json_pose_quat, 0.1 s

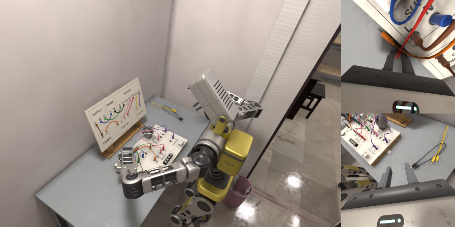R 307 -402 1019, 49 57 -66, 76 -65 0, 36. L 406 289 865, -6 11 -99, -86 -51 0, 21. Base. Camera -43 828 1960, 31 -71 -63, -86 -49 12
{"right": {"position": [0.307, -0.402, 1.019], "rotation": [0.173, -0.825, -0.384, -0.376], "gripper": 0.036}, "left": {"position": [0.406, 0.289, 0.865], "rotation": [0.032, -0.868, 0.493, 0.052], "gripper": 0.021}, "base": [0.000, 0.000, 0.000]}

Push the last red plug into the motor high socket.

{"right": {"position": [0.306, -0.401, 1.018]}, "left": {"position": [0.405, 0.289, 0.863], "rotation": [0.032, -0.868, 0.493, 0.053]}}
